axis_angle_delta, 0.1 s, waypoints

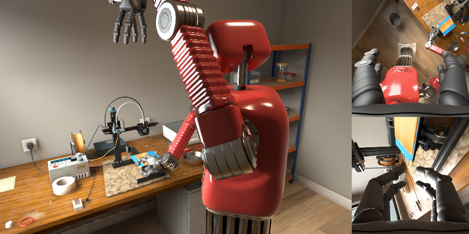R 535 -386 120, 81 -39 -44, -40 18 -90, 24, tips 18 -20 147, 18 20 147, -18 20 147, -18 -20 147. L 398 -78 804, 13 0 -99, 0 -100 0, 126, tips 18 74 147, 18 -74 147, -18 -74 147, -18 74 147. Camera -3 752 794, 27 -92 -30, -96 -28 -3

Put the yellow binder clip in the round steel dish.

right position: 0.8 0.1 -2.3; rotation: -0.42 -0.91 0.00 16.2; gripper: 2.5; thumb: 0.0 0.0 0.0; index: 0.0 0.0 0.0; middle: 0.0 0.0 0.0; ring: 0.0 0.0 0.0
left position: 0.0 0.0 0.0
